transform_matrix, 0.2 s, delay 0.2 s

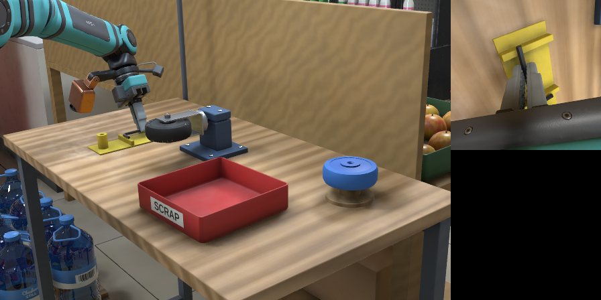R 456 518 24, 17 -46 -87, 33 -81 49, 5. Camera 330 -959 481, 21 92 -34, 97 -23 -4
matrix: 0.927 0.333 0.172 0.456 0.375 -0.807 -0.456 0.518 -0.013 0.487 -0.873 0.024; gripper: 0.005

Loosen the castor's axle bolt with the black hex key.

matrix: 0.924 0.335 0.185 0.456 0.383 -0.805 -0.454 0.517 -0.003 0.490 -0.872 0.024; gripper: 0.020
